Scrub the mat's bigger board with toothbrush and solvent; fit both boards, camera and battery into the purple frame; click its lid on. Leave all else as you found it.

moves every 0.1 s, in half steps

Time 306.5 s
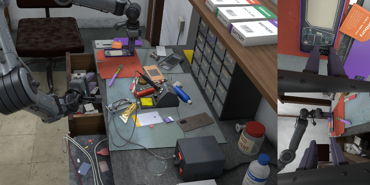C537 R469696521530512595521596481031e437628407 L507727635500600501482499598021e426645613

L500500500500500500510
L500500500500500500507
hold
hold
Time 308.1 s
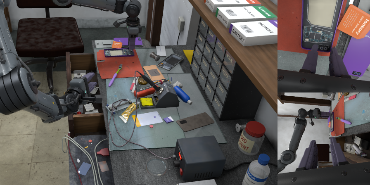C537 R469696521530512595521596481031e437628407 L507723635500600501482499598028e425646612

L464490521507516502540
L434492538512524505540
L416496549514532506540
L429498541512528505540
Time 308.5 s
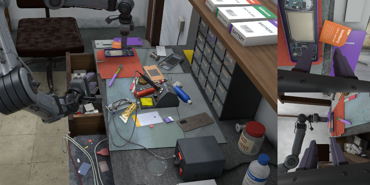C537 R469696521530512595521596481031e437628407 L494722642498600509500491600052e413652614

L454498528509518504528
L479500512
L493500504501502502500
L500500500
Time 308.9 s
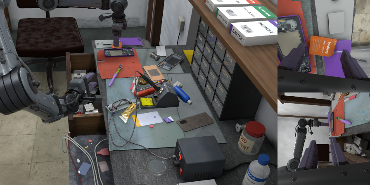C537 R469696521530512595521596481031e437628407 L488721646497599514509487599080e407654616

L502500499500500500500
L502500499500498500487
L500500500499488498500
L499500498501472496500
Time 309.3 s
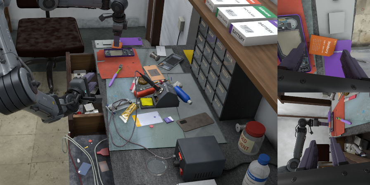C537 R470696521530512595521596481031e437628407 L488721646497599513505487599080e407654615

L499502496501448496500
L499502496500426494500
L501500496500416492500
L499500496499414490500
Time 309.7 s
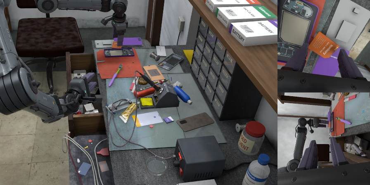C537 R470696521530512595521596481031e437628407 L488721645495599511455488588067e407656612

L498502494501412489500
L498502494502412491500
L501500496500414492500
L501500496500420492500
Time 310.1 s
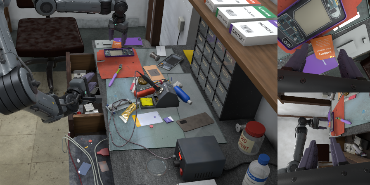C537 R469696521530512595521596481031e437628407 L488722644496600508409493540067e406657607

L499500498500440494500
L499502498501462496500
L500500500501482498500
hold
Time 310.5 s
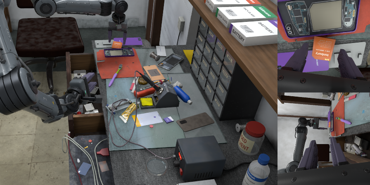C537 R469696521530512595521596481031e437628407 L488722644497600507400496509067e406657606

L500500500
hold
L500502500501502502494
L500506500500500500500
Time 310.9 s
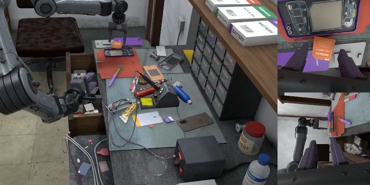C537 R469696521530512595521596481031e437628407 L488722644496600508400496509067e406657606

L500512500
L500522500501500498500
L500528500
L500526500501500498500
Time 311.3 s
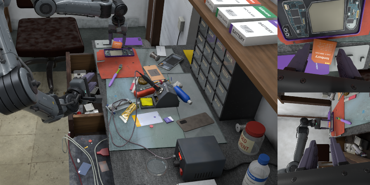C537 R469696521530512595521596481031e437628407 L488726644498600508400497509061e406657606

L500516500
L500508500
hold
hold
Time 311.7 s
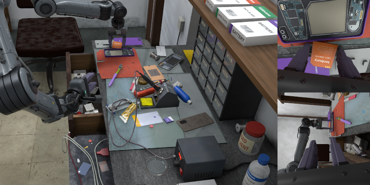C537 R469696521530512595521596481031e437628407 L488729644499600509400498509061e406657606

L500500500500500500487
hold
hold
hold
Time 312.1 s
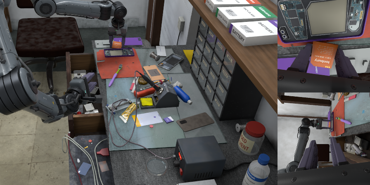C537 R469696521530512595521596481031e437628407 L488729644499600509400498509052e406657606

hold
hold
L500498500500500500496
L500492500500502500500
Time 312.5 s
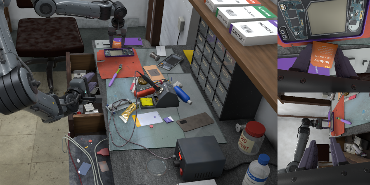C537 R469696521530512595521596481031e437628407 L488729644499600509400498509051e406657606

L499484498500506500500
L500478492498520501500
L499478482496538501500
L497484470496560501500
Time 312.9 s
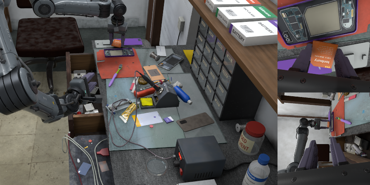C537 R469696521530512595521596481031e437628407 L488724642500600507403498524051e404658605

L496492464495576504500
L495498460495582504500
L497498459495584504500
L495498460495584504500
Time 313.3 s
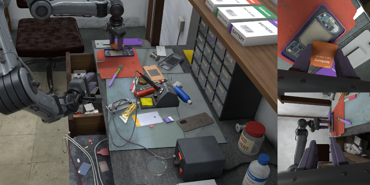C537 R469696521530512595521596481031e437628407 L487723633501600504435498576051e402659602

L496500464494578502500
L496506472494560502500
L496510480497542503500
L499510490499522502500
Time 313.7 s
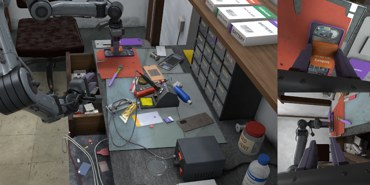C537 R469696521530512595521596481031e437628407 L486724627500600500478500597051e402660600

L499508498
L500504500
L500500500499500498500
hold
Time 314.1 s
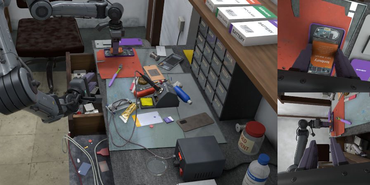C537 R469696521530512595521596481031e437628407 L486725626500600500480500598051e402660600

L500500500500500500500
hold
L500502500
hold
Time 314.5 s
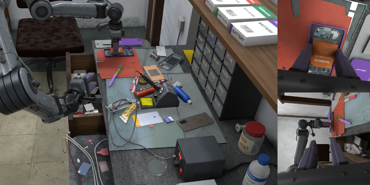C537 R469696521530512595521596481031e437628407 L486725626500600500481500598051e402660600

L500506500
L500508500
L500506500501500502500
hold
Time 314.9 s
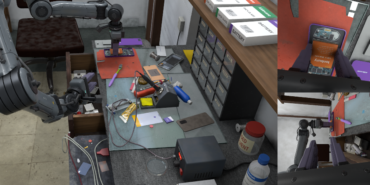C537 R469696521530512595521596481031e437628407 L486727626499600500481500598051e402660601

L500502500
hold
hold
hold
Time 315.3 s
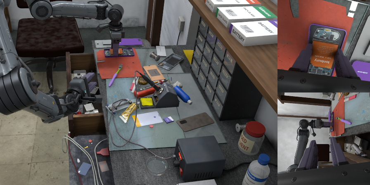C537 R469696521530512595521596481031e437628407 L486727626499600500480500598051e402659601

L500500500500500500510
L500500500500500500507
hold
hold
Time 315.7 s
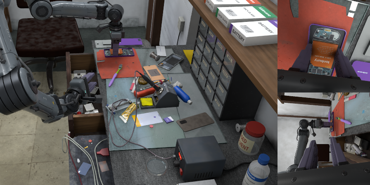C537 R469696521530512595521596481031e437628407 L486727626499600500480500598058e402659601

hold
hold
L500496500
L500488500
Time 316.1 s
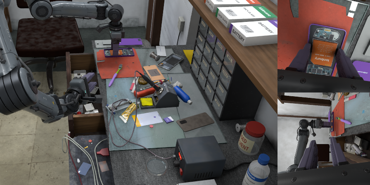C537 R469696521530512595521596481031e437628407 L486727626499600500480500598058e402659601

L500484500
L500484500
L500488500
hold
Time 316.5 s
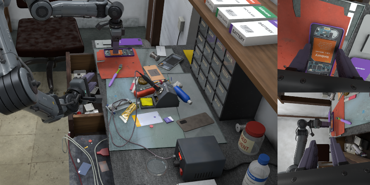C537 R469696521530512595521596481031e437628407 L486724626499600500480500598058e402660600

L500498500
hold
hold
L506498515500500500532
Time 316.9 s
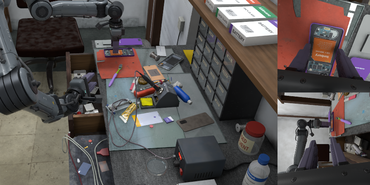C537 R469696521530512595521596481031e437628407 L486723626499600500480500598058e402660600

L513496536
L522494569e533480542
L531494591e545468562
L534494605501500498500
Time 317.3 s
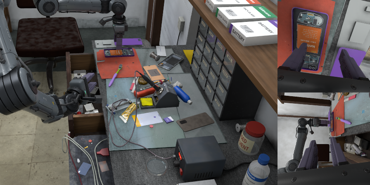C537 R469696521530512595521596481031e437628407 L490723640499600500481500598081e410655608

L533498599
L524500574
L515498546
L506500521
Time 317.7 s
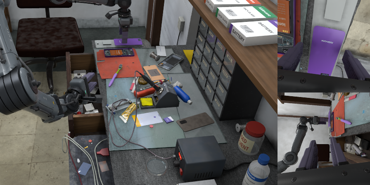C537 R470696521530512595521596481031e437628407 L496722657500600500480500598090e418647620

hold
hold
hold
L499506498500500500493
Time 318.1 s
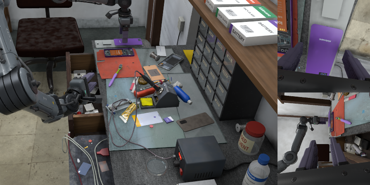C537 R469696521530512595521596481031e437628407 L496722657500600500481500598090e418646620

L499512498500502500500
L500520500
L502526501500502500500
L502524501
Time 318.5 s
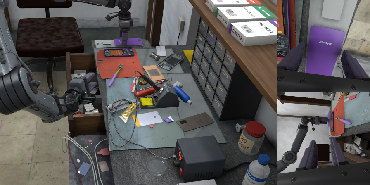C537 R469696521530512595521596481031e437628407 L496727657500600500482500598083e419645621

L502514499500502500500
L500506500
hold
hold
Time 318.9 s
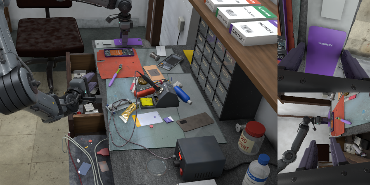C537 R469696521530512595521596481031e437628407 L496728657500600500483500598083e420644622

hold
L499502498500500500481
hold
L500500500
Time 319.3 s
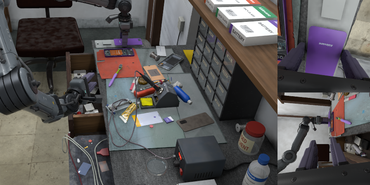C537 R469696521530512595521596481031e437628407 L496729657500600500483500598083e420644622

hold
hold
hold
L500496500
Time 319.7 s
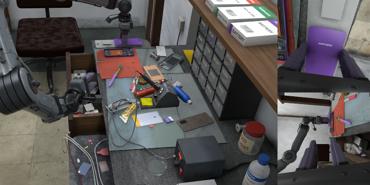C537 R469696521530512595521596481031e437628407 L496729657500600500483500598073e420644622

L499490498
L496482485
L488476466
L479480443
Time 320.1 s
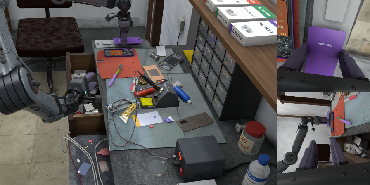C537 R470696521530512595521596481031e437628407 L495725654500600501483499598073e417648619

L471490421498498501500
L467496408
L466498404500498500500
L470502417500498500500
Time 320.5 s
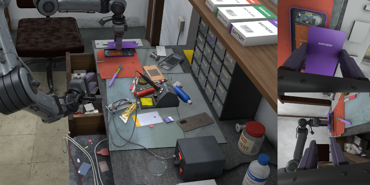C537 R469696521530512595521596481031e437628407 L488723635500600500481500598073e406657605

L478508440
L490510465
L496510487
hold
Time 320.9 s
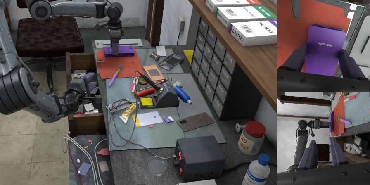C537 R470696521530512595521596481031e437628407 L485725626500600500481500598073e402660600

hold
hold
L502502499
L500504500
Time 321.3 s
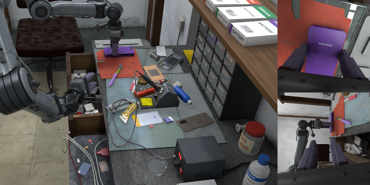C537 R469696521530512595521596481031e437628407 L485725626500600500481500598073e402660600

L501506502500498500500
L498508501
L500506500
L500504500
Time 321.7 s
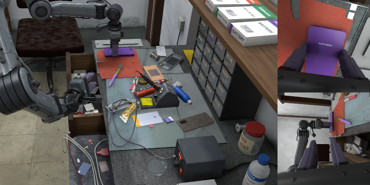C537 R469696521530512595521596481031e437628407 L485727626500600500480500598073e401660601

hold
hold
L500500500500500500510
L500500500500500500507
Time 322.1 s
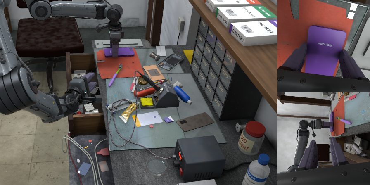C537 R469696521530512595521596481031e437628407 L485727626500600500480500598073e401660601

hold
hold
hold
L500494500
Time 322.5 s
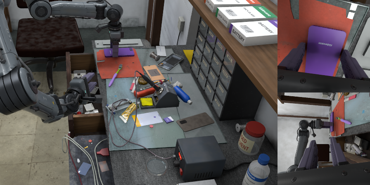C537 R469696521530512595521596481031e437628407 L485727626500600500480500598080e401660601

L498486501
L498482501
L500484500
hold
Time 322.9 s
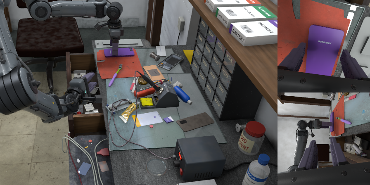C537 R469696521530512595521596481031e437628407 L485724626500600500480500598080e401660600

hold
hold
L502500501500500500460
L509502502500500500460
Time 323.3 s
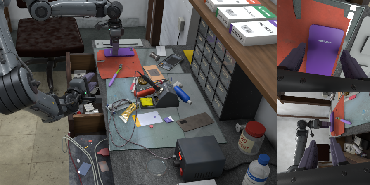C537 R469696521530512595521596481031e437628407 L485723626500600500480500598080e402660600

L515506502500500500460
L522508504
L524508503
L520508505500500500460
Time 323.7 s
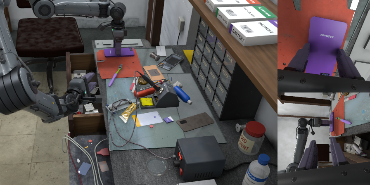C537 R469696521530512595521596481031e437628407 L489725627500600500480500598054e406658602

L514510504500500500471
L507512502
L500512500
L497514497
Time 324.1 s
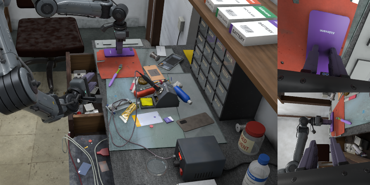C537 R470696521530512595521596481031e437628407 L491727628500600500480500598026e408657604

L495518497
L493522496
L493524496
hold
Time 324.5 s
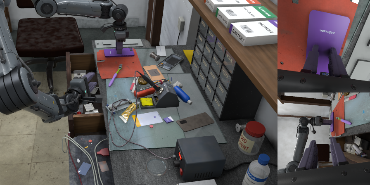C537 R470696521530512595521596481031e437628407 L491727628500600500480500598026e407657604

L494520495
L494514495
L497502497
L499488498
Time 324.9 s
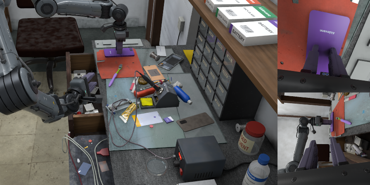C537 R470696521530512595521596481031e437628407 L491727628500600500480500598025e407657604

L499480498
L502478501
L502488501
hold
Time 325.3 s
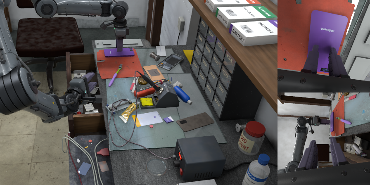C537 R470696521530512595521596481031e437628407 L492723627500600500480500598025e408657603

hold
L500490500500500500540
L501476498500500500540
L502456487500500500540
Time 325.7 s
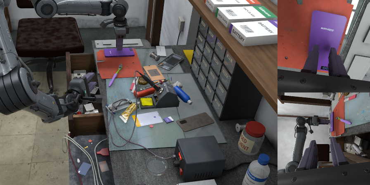C537 R469696521530512595521596481031e437628407 L492721627500600500480500598025e408657602

L504438472500500500540
L508434456500500500540
L510440449500500500540
L509456458501500502529
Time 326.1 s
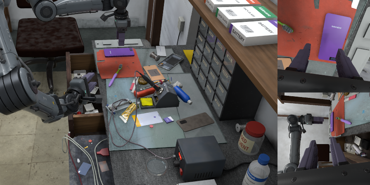C537 R470696521530512595521596481031e437628407 L493707619501600500480500598065e409658593

L505472474
L503486489
hold
hold
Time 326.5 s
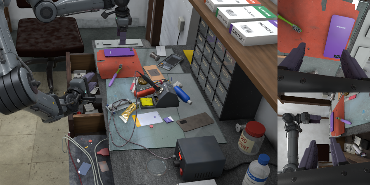C537 R469696521530512595521596481031e437628407 L494703615500600500480500598080e410658591

hold
hold
hold
hold
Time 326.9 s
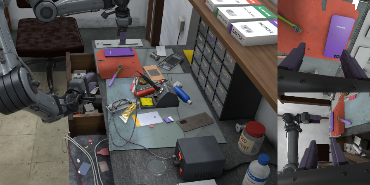C537 R469696521530512595521596481031e437628407 L494703615500600500480500598080e410658591

hold
hold
hold
hold
